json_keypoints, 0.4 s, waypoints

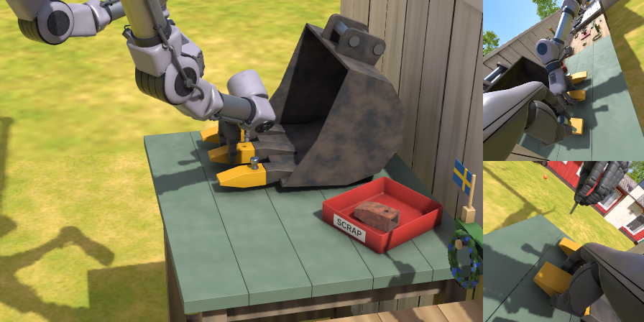R 480 -60 38, -1 0 -100, 56 83 -1, 37, tips 16 20 125, 23 71 126, 5 71 126, -13 71 122, -33 69 110. L 497 104 150, 7 -10 -99, 2 99 -10, 6, tips 15 -36 124, 21 -57 126, 5 -57 125, -11 -51 122, -29 -53 110. Base. Camera -768 -1221 879, 66 60 -45, 67 -74 0
{"right": {"points": [481.0, -59.0, 157.6, 464.1, -83.0, 37.9, 495.7, -36.2, 37.4], "thumb": [16.0, 19.6, 124.5], "index": [22.7, 71.3, 125.7], "middle": [5.0, 71.0, 125.6], "ring": [-12.9, 70.5, 121.6], "little": [-32.7, 69.2, 109.6]}, "left": {"points": [488.1, 115.6, 269.5, 497.1, 116.6, 149.2, 496.6, 90.5, 151.8], "thumb": [14.9, -35.9, 124.2], "index": [21.3, -57.0, 125.6], "middle": [5.0, -57.2, 125.4], "ring": [-11.1, -51.2, 122.1], "little": [-29.2, -52.7, 109.6]}, "base": [0.0, 0.0, 0.000]}

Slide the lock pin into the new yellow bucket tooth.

{"right": {"points": [481.3, -60.0, 160.0, 462.7, -87.1, 40.3, 498.2, -34.6, 39.7], "thumb": [15.8, 15.2, 123.6], "index": [22.8, 77.6, 125.7], "middle": [5.0, 77.2, 125.7], "ring": [-13.0, 76.3, 121.7], "little": [-33.9, 75.1, 109.6]}, "left": {"points": [488.8, 115.1, 270.0, 497.9, 113.0, 150.0, 497.5, 93.1, 152.0], "thumb": [17.2, -52.1, 118.5], "index": [20.3, -47.0, 122.1], "middle": [5.0, -46.2, 119.3], "ring": [-11.2, -51.2, 122.1], "little": [-29.5, -53.1, 109.7]}}
